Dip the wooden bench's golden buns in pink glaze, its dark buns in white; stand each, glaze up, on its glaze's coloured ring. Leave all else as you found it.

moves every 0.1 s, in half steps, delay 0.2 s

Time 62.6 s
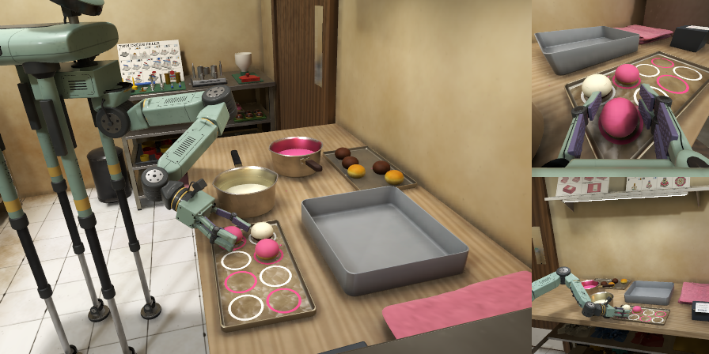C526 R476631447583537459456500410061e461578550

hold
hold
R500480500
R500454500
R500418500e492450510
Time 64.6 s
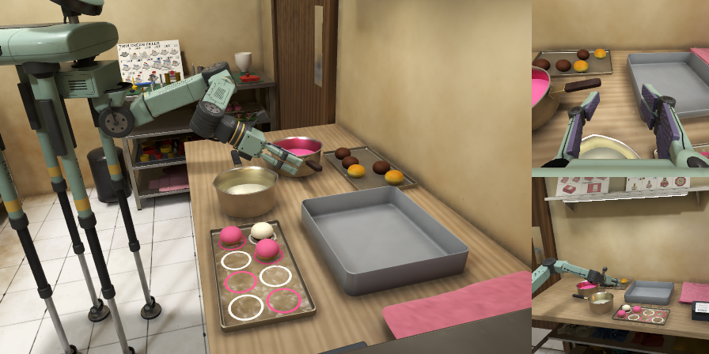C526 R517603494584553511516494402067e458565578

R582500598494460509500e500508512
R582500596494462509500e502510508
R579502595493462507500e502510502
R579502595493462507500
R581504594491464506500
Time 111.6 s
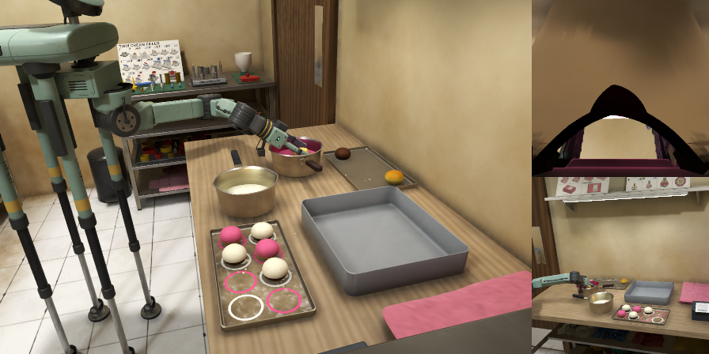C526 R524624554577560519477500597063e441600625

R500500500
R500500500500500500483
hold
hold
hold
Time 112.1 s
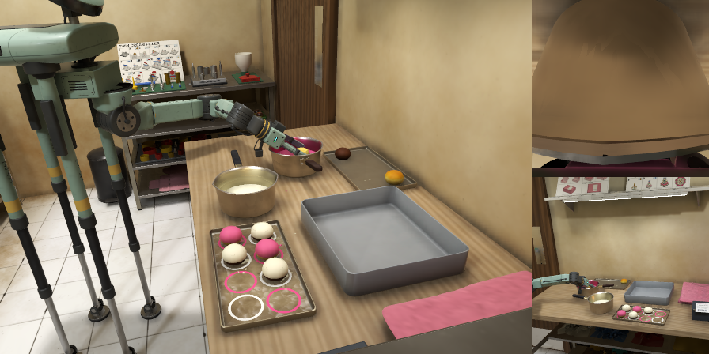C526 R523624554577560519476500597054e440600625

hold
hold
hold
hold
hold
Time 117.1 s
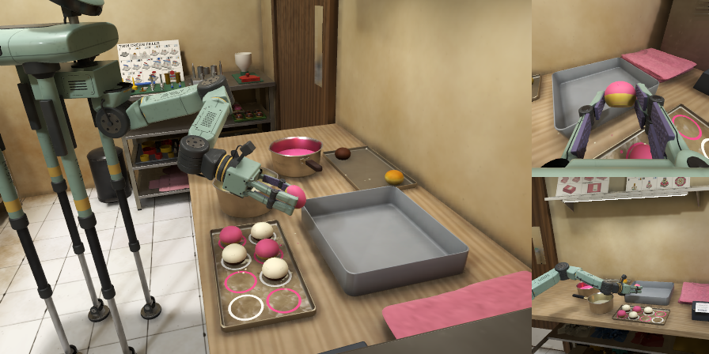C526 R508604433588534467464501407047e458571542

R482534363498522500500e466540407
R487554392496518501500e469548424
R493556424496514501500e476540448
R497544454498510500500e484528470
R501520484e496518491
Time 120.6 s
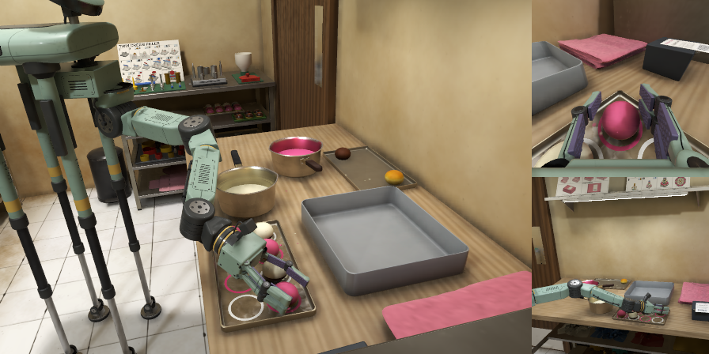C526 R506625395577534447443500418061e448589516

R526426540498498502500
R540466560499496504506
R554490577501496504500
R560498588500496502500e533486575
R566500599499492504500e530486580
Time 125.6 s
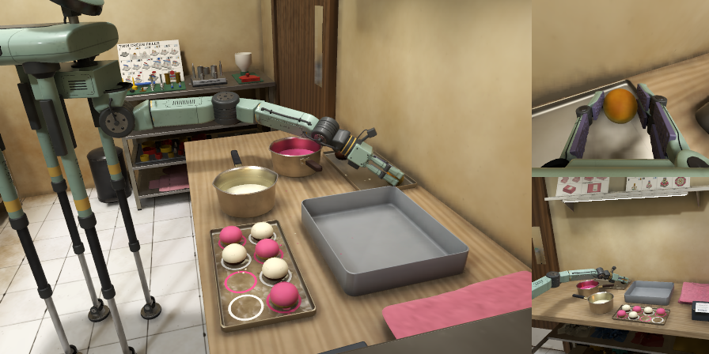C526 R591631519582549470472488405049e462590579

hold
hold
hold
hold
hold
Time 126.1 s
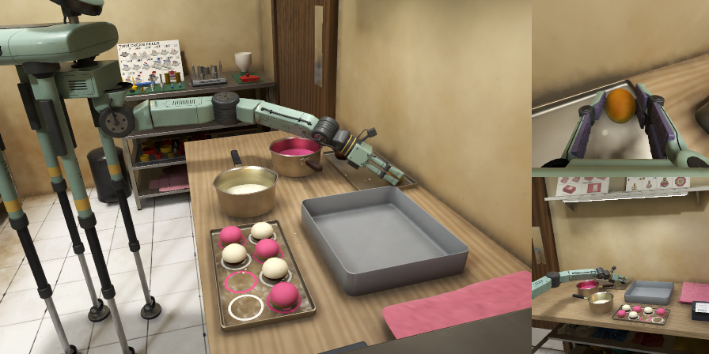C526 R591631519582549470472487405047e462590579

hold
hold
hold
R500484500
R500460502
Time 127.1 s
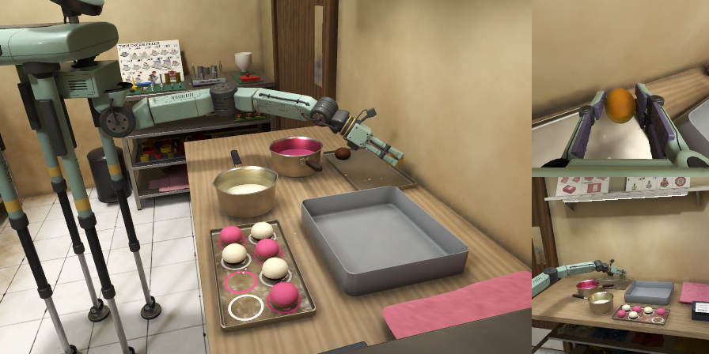C526 R588609521580550467476475406047e460579585

R432462529443480544500e473486572
R427486532440476548500e468498577
R425498533440472550500e467498574
R423502535443466554500e466494568
R423502533445460555500e463488562
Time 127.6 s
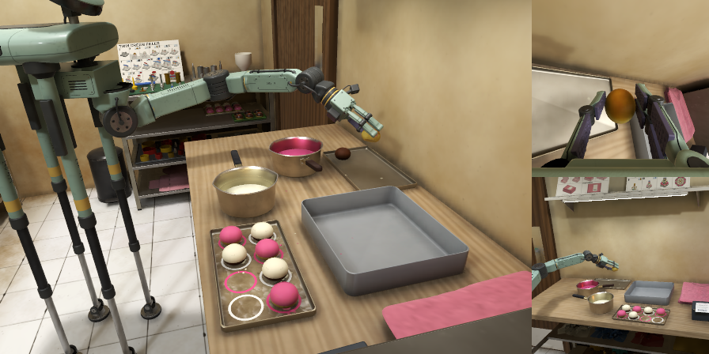C526 R570599529567558454512430429047e452574605

R425502533448454557500e460482557
R425502535450448557500e459472551
R425502535451442554500e454462548
R425504535451436554500e449458544
R425504535453430554500e448456538
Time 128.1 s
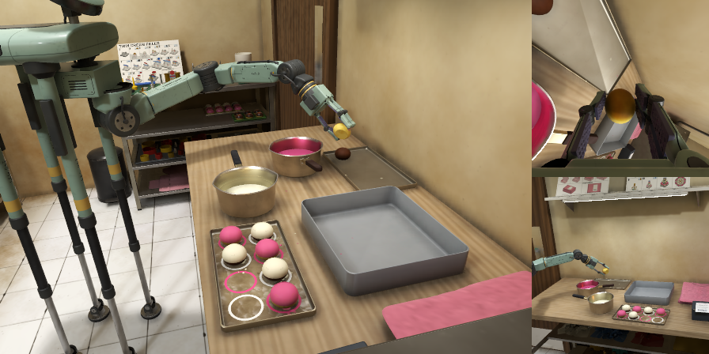C526 R547599539558567453573432493047e441567620

R427504534453426554500e452472538
R427504534455424549500e457492539
R430508536456422545500e461506538
R439518530462430538500e466512535
R448528524469442530500e470502526
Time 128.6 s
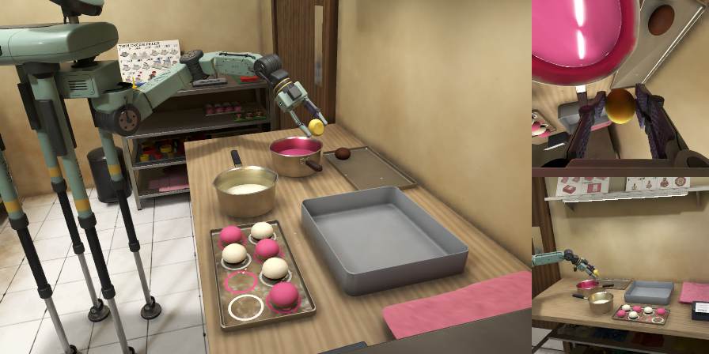C526 R528601549556574463571480568047e428561631

R465530517477460521500e477496517
R478524510486474513500
R491512506493488507500
R498504500
R500500500
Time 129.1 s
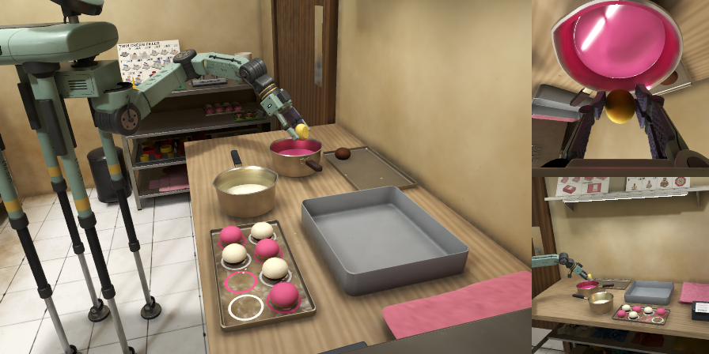C526 R521606552555576467551500586047e422561635

hold
hold
R504518499497500496500
R507538497494500491500
R511550494491500483500
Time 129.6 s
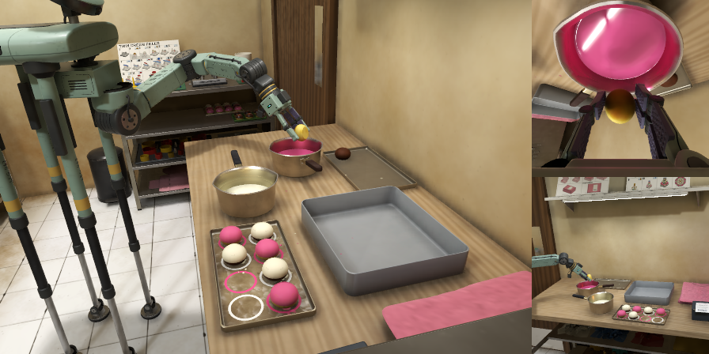C526 R521607552556576467551500586047e423562636

R513552491488500478500e492544520
R511550492488500478500e493550518
R507544495491500483500e495550515
R503534495494500491500e500538508
R502522498497500496516e501522504
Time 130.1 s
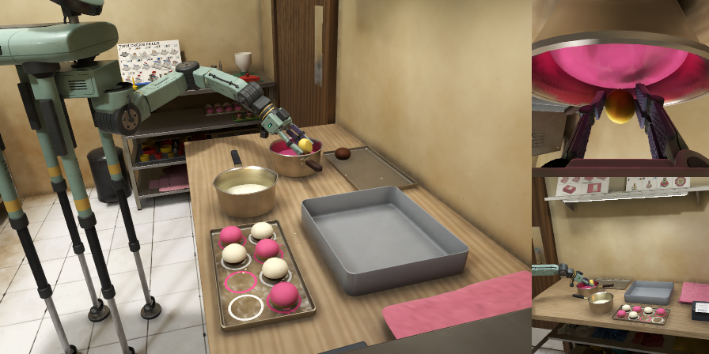C526 R524621550567562460551500586047e421575640

R500512500
hold
hold
hold
hold
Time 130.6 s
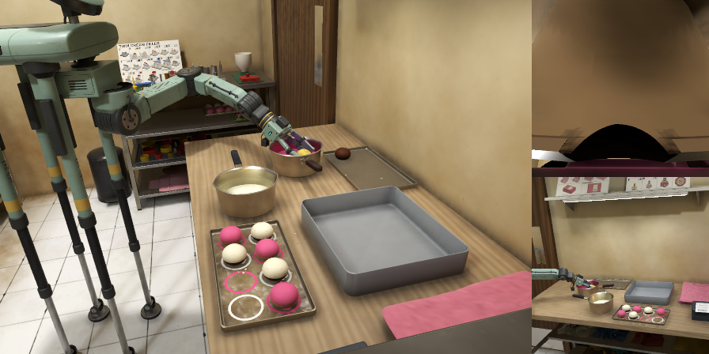C526 R524624550568561459551500586063e421578641

R498500500
R493502503
R489502508
R493500505
R496500501
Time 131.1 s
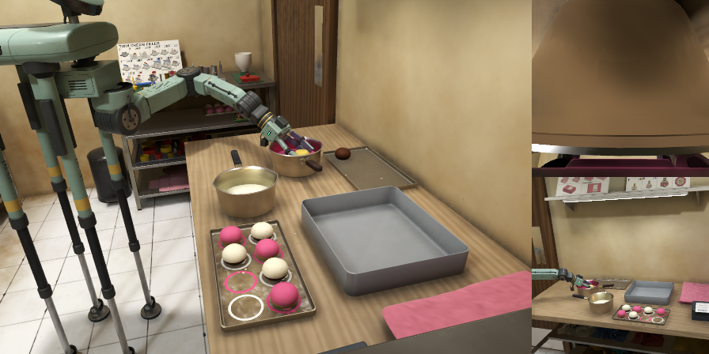C526 R523624551568561459551500586063e420578642

hold
R500500500500500500483
hold
R500500500
hold
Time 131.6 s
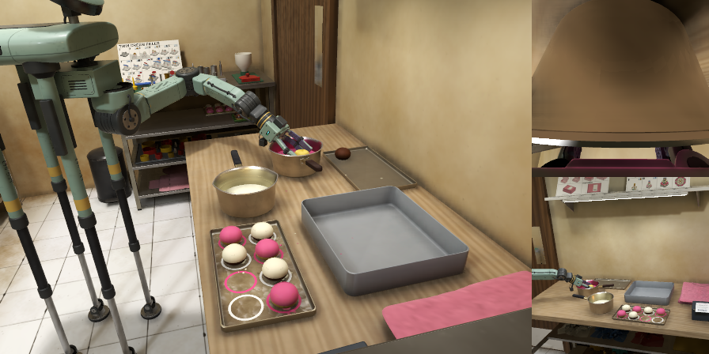C526 R523624551568561459551500586055e420578642

hold
hold
hold
hold
hold
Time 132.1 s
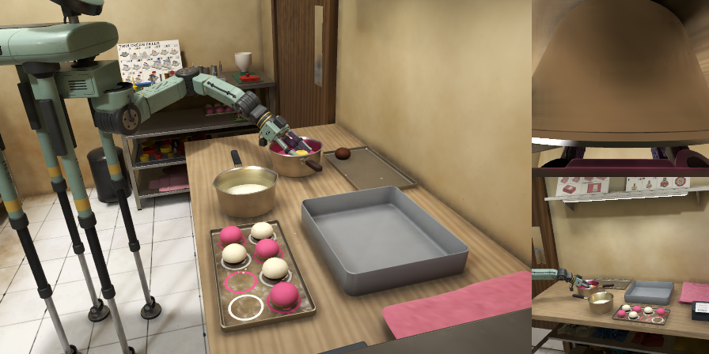C526 R523624551568561459551500586048e420578642

hold
hold
hold
hold
hold
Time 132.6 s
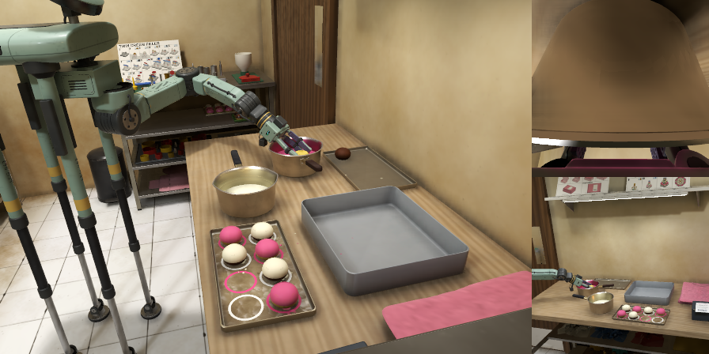C526 R523624551568561459551500586047e420578642

R500492500
R500482500
R500468500
R500454500e495464495
R500442500
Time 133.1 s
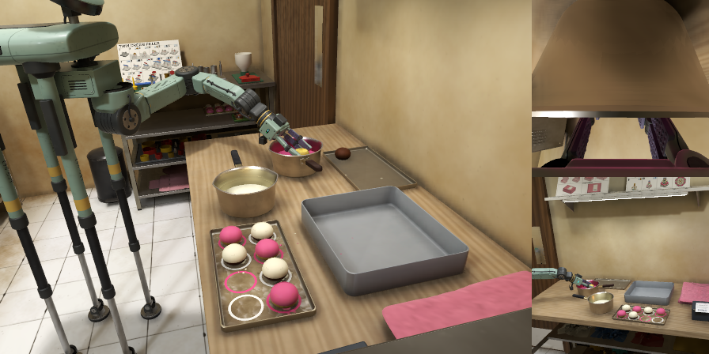C526 R523620551568561459551500586047e419576642

R500440500
R500446500502502500500
R500462502506504497500
R502476502512512489500e493478497
R502490500523522481500
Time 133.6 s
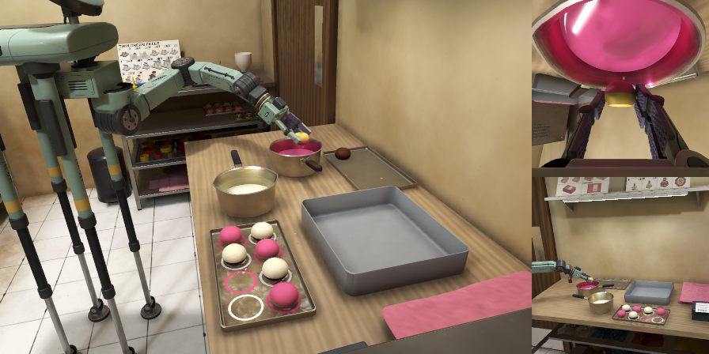C526 R523606551568561460552498585047e418567641

R500498500537534472500
R500500498550544464500
R500500500559550456500
R500498500562552453500e491500506
R500498500566554451500
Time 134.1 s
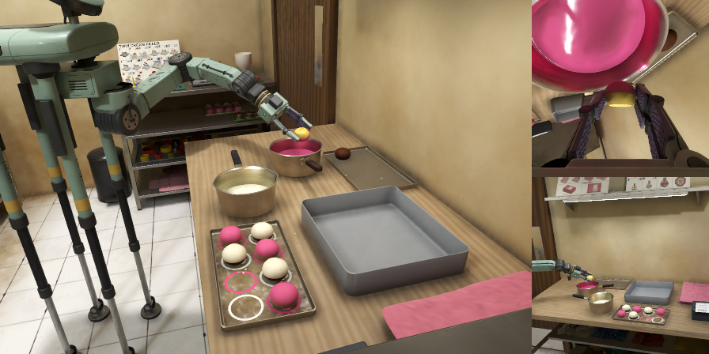C526 R523605551571557458569453555047e416563641

R500500500568552450500e493502505
R500500500568550450500e492494502
R500500500568550450500e492494502
R500498500570550450500e494490499
R500500500572548450500e496500503
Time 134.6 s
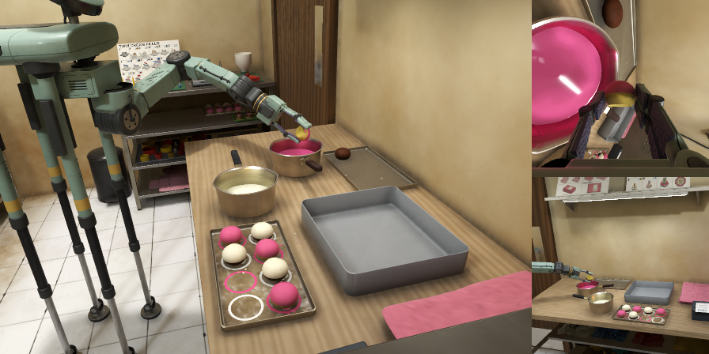C526 R523605551575549456545413479047e414562641

R500500498572544450500
R499498494569544448500
R494498479571542448500
R488500458572538450500
R479500425567534455500e539504478
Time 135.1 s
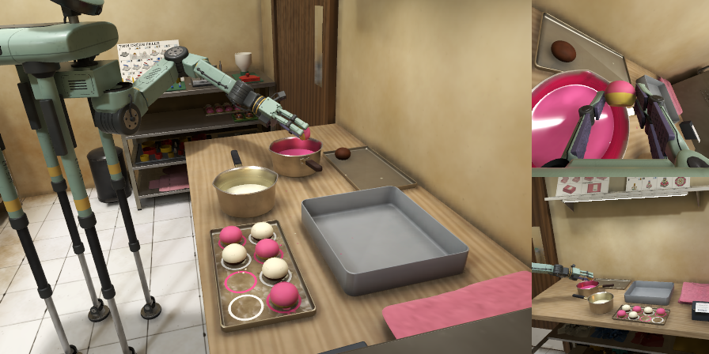C526 R522604549578542454484443420047e413558640

R472500399558526460500e557518471
R464498377545518469500e579530456
R459500363530510478500e595526435
R458500355516502489500e603514411
R458500357506498497500
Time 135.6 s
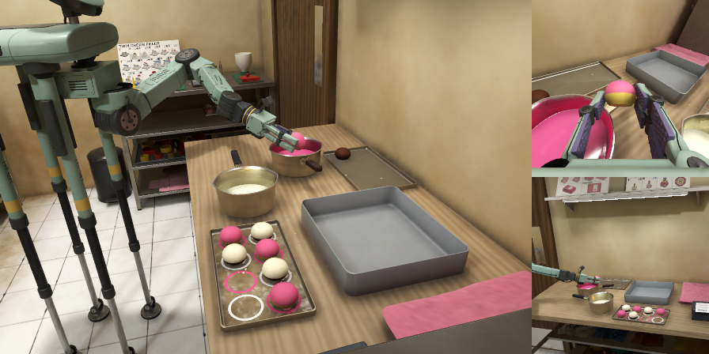C526 R514604521581538456454496412047e430561629

R458500355502496500500
R458500355500494500500
R459500359500494500500
R459500359500494500500
R456500358500494500500
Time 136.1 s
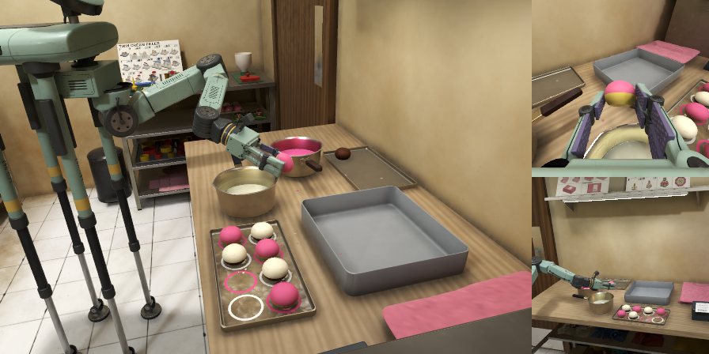C526 R502604478584537461458500409047e453562595

R456500358498494500500e521506343
R456500358498496500500
R458500357500496500500
R459504359500496500500
R459512359500496500500e465524352
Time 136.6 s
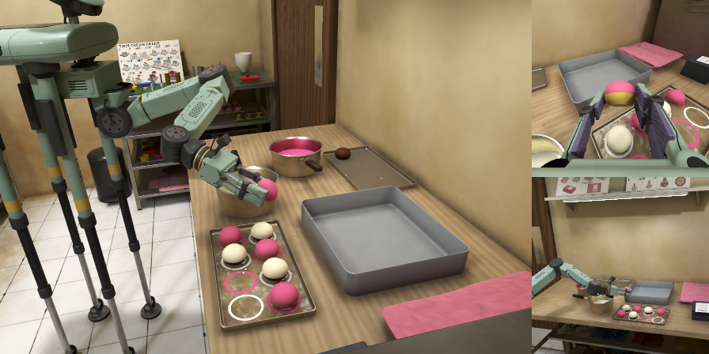C526 R492604443586537465462500407047e458565552

R462534377500496500500
R470552398
R480556430500498500500
R490544459
R497522482
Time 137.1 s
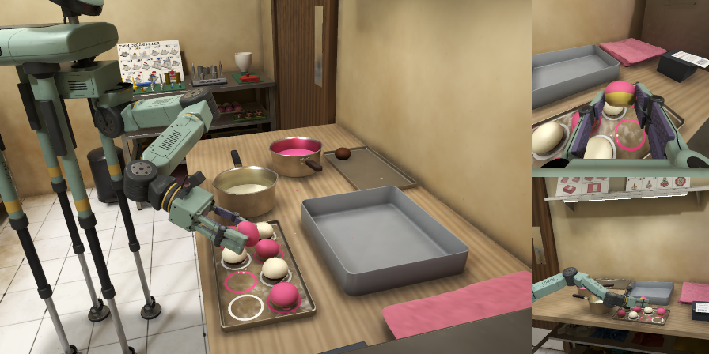C526 R482614413587538469467500406047e448575519

hold
hold
hold
hold
R504514499500502500500
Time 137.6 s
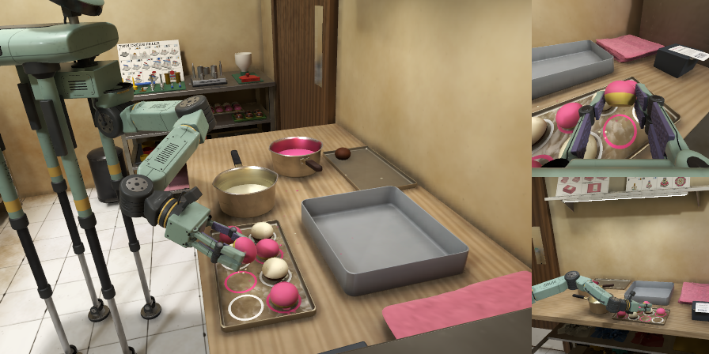C526 R482617411587538469466500406047e447577517

R506530499500504500500
R508538498500504500500
R510540498498506500500
R510538498498506498500e505514503
R508536498500504500500
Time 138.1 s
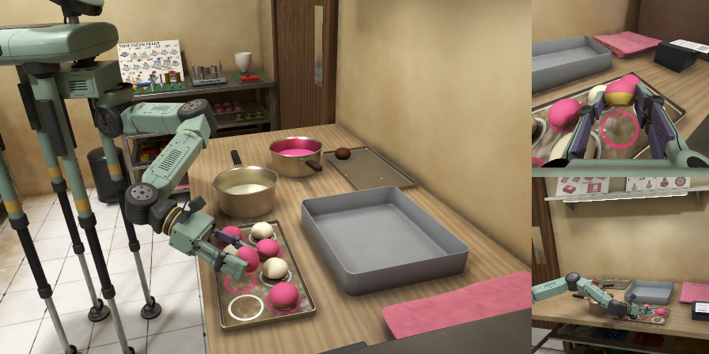C526 R483624411586537466463500407047e448581518

R504528497
R502518500500502500500
hold
R500502500
hold
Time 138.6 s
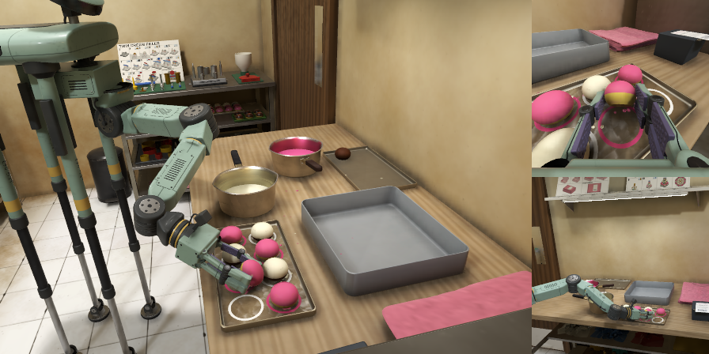C526 R485630410585537464461500408047e449584518

hold
R500500500500500500514
hold
hold
hold
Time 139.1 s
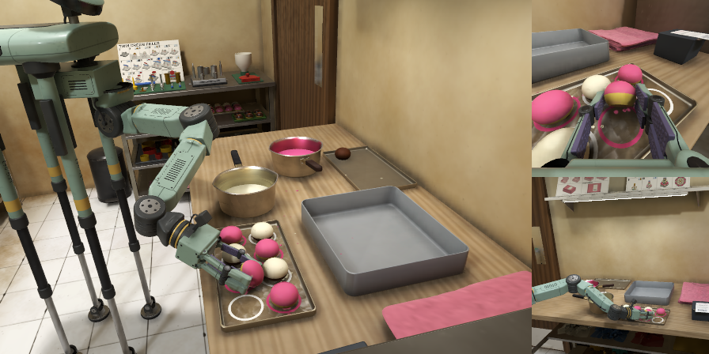C526 R485631410585537463461500408053e449584518

hold
hold
R500480500
R500452500
R500416502
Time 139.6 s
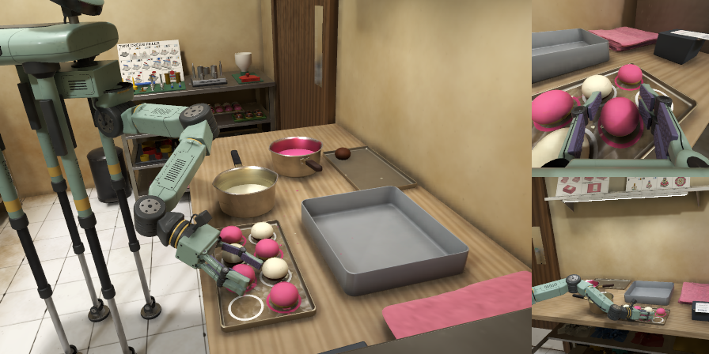C526 R485628410585537463461500408061e449583518

R500392502e498442511
R503398506e496442513
R507416513500500500506
R517454533500500502500
R525482554
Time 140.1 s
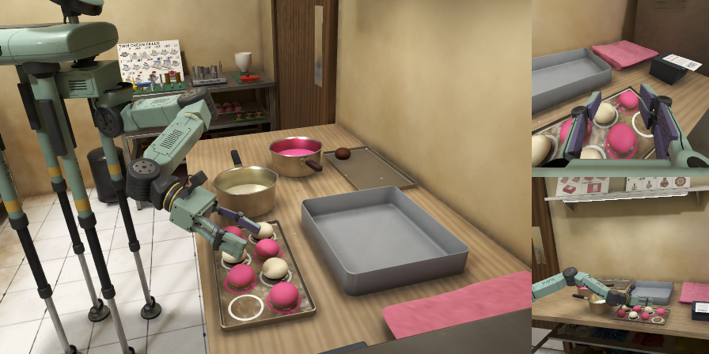C526 R485604412585537463461500408062e449570522

R538498580500500502500
R545500595498500502500e533484596
R551500604499498504500e528482605
R551502608501498506500e523488610
R551502608501500506500e515490611
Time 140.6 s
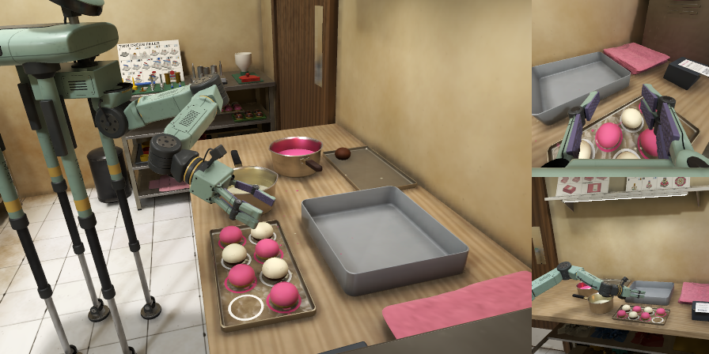C526 R497602437584540464461498408067e457566545

R551502608499500504500e507490613
R549500609499498504500
R552500612499498506500
R552500612499500506500
R551502608501500506500
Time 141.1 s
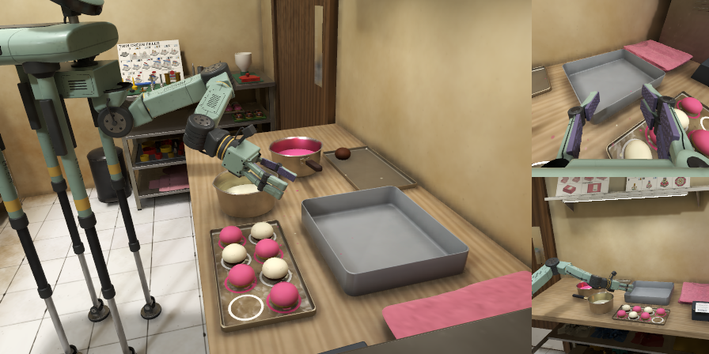C526 R511603467582544463461495408067e458564576

R552500610501500506500e471494601
R550502611e465494594
R549500609499498504500e464496586
R552500612499498506500
R549500609499500506500
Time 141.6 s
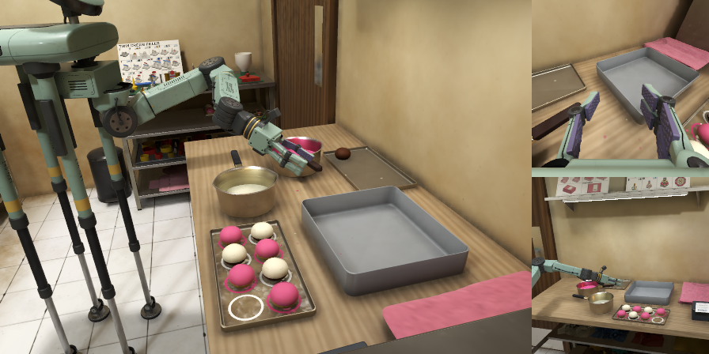C526 R523603494580547464462494408067e450563603

R551502608501500506500
R552500610501500504500
R550500611499498504500
R549500609499498506500
R552500610e467504539
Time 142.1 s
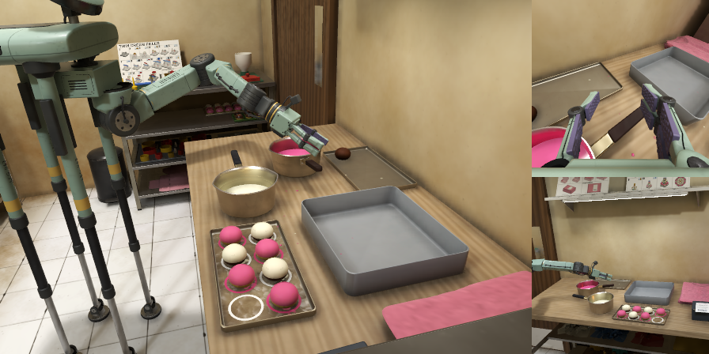C526 R538603526578551464463491408067e439563621

R550500611501500504500e473522538
R550504613499500506500
R549504609
R549510605501498504500
R542534592
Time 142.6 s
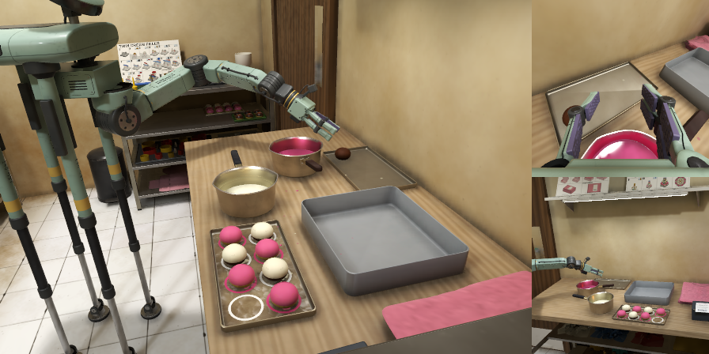C526 R551603553576554463463489408067e432567630

R536556579500500502500e501550514
R525558556e500542510
R514542532
R507522513
hold
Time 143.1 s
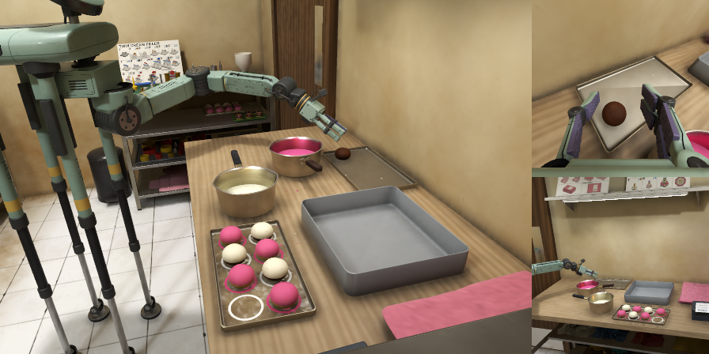C526 R559615571575556463463489408067e432578633

hold
hold
hold
R502514500503498507500
R506530497507496513500
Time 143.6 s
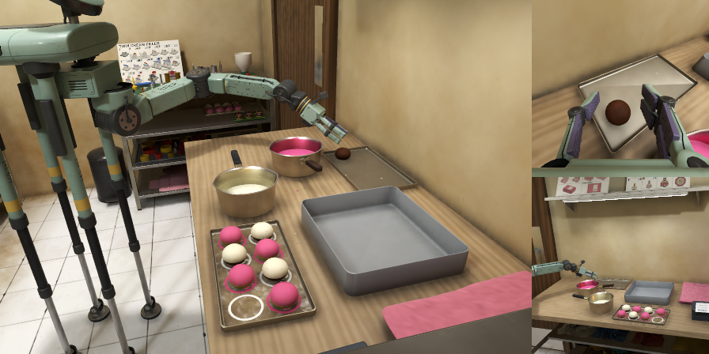C526 R559616572575556464464489408067e432578633

R511540494508494521500
R515544493511492526500
R513542491511492526500
R509538492508492521500e535490459
R504528497504496511500
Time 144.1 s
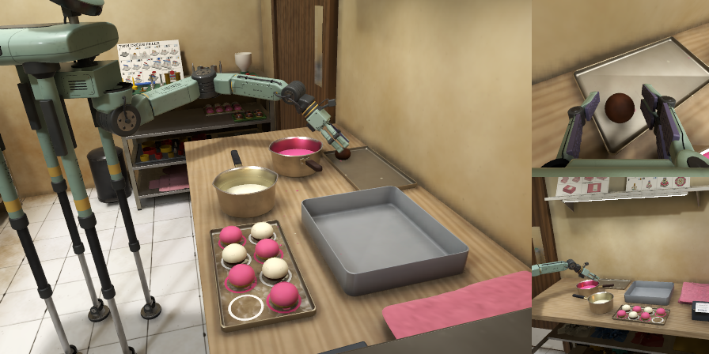C526 R562627570563573474472490405067e440578624

R502518500
hold
R500504500
hold
R498500500500500500479
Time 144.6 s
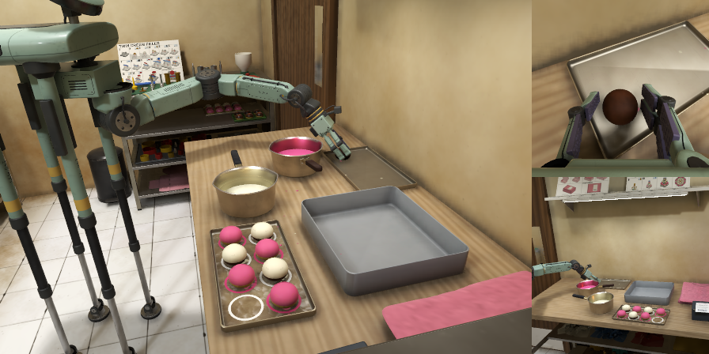C526 R563631570561576475473491404067e443578621

hold
hold
hold
hold
hold
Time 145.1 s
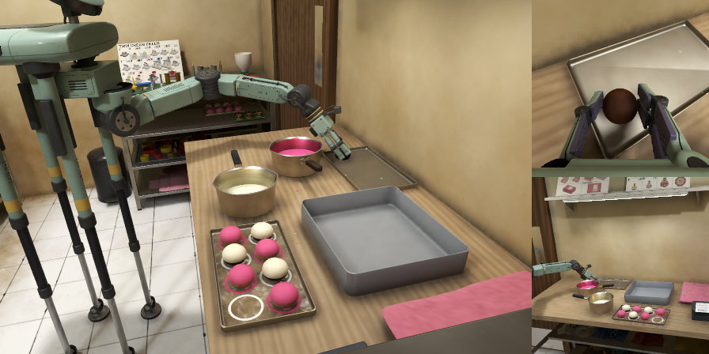C526 R562630570561576475473491404053e443578622

hold
hold
hold
hold
hold
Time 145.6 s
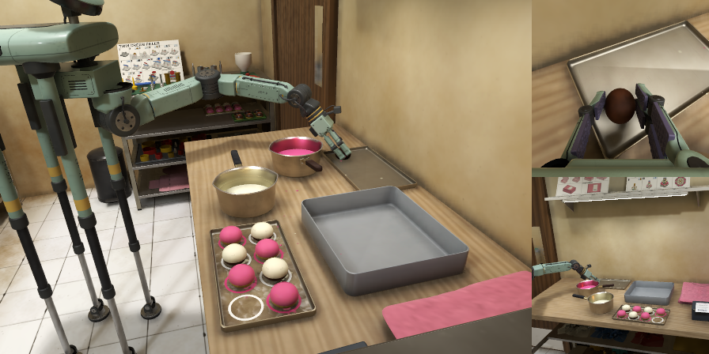C526 R562630570561576475473490404047e443578622

hold
hold
hold
hold
hold
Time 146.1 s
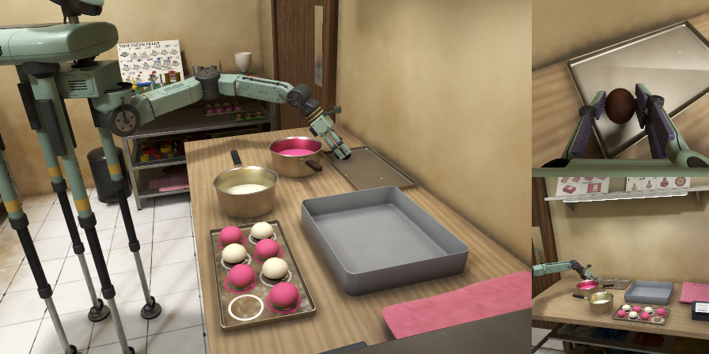C526 R562630570561576475473490404047e443578622

R502482500
R500458498500498500500
R492420491496494503500e493456495
R482392483489486506500e487438494
R465386466479474508500e483430495
